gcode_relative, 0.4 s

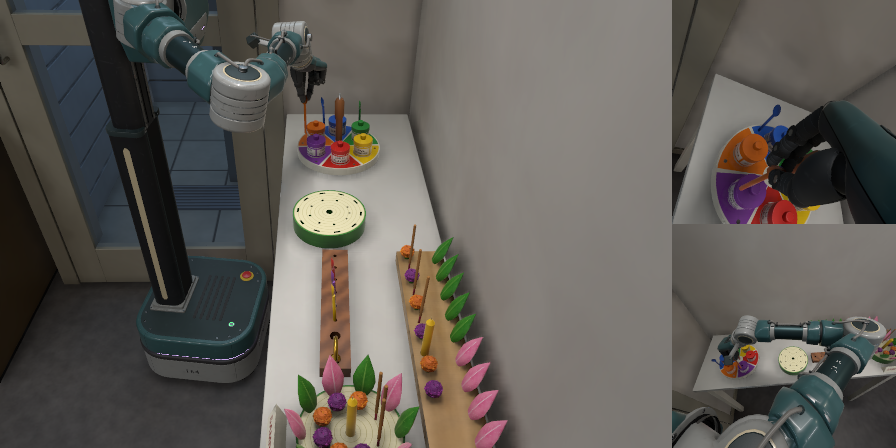R 357 37 196, 1 4 -100, 21 98 4, 0, tips 15 39 124, 24 53 126, 6 53 125, -10 43 56, -22 42 51. Base. Camera 560 -1229 841, -7 76 -64, 99 10 2

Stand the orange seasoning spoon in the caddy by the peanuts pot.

G91 G1 X-13.5 Y43.2 Z-47.7 A-0.1 B-0.8 C8.1 S0.0
M100 (thumb) 0.8 2.2 -0.9
M100 (middle) -0.3 -1.9 -0.6
